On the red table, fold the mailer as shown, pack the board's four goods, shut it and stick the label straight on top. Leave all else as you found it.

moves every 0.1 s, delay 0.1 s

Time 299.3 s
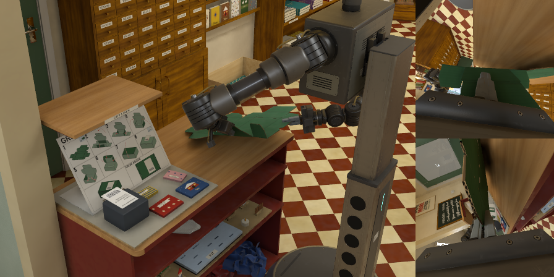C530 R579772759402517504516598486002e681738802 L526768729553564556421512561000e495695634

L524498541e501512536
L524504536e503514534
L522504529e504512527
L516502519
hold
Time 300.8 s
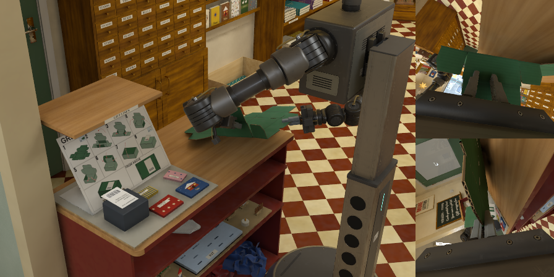C530 R579773758402518503517598487002e680738802 L529763731561551561422523559026e497698633

L536501469516484498500e531509440
L549502475518482502500
L552502477518481503500
L551503478518481503500
L549503479518481504500
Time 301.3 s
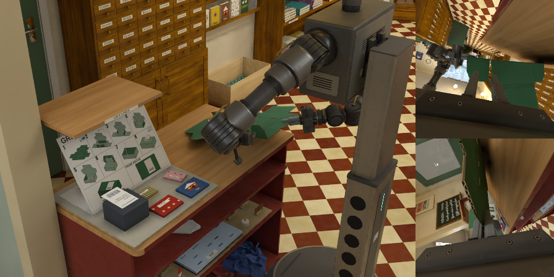C530 R579773758402518503517598487002e681738802 L544764715544530585410512542026e513702606

L545504485515482511500
L540504494511484518500
L528505506504487525500
L518506515499490529500
L510506520496492531500
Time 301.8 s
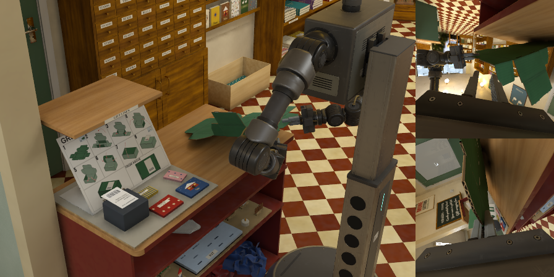C530 R579772758402517503517598487002e681738802 L565765711514516598403483517026e533715597

L509506522495493532500e525527513
L508505521494493532500e530529516
L508504521494493531500e535530517
L508504520494492531500e541530518
L508504521494492532500
